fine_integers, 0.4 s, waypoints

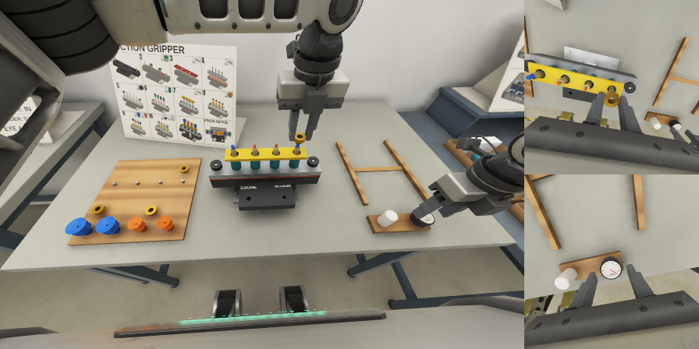R 271 -403 59, 0 0 -100, 0 -100 0, 53. L 414 -103 179, 0 0 -100, -1 -100 0, 25. Base. Head -3 52. Camera 115 -4 426, 61 -3 -79, -5 -100 0
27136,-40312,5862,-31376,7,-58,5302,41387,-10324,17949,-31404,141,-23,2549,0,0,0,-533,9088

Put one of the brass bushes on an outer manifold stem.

27192,-40236,5959,-31374,7,-66,5302,41387,-10324,17149,-31375,10,-2,1563,15,-16,-5,-527,9077
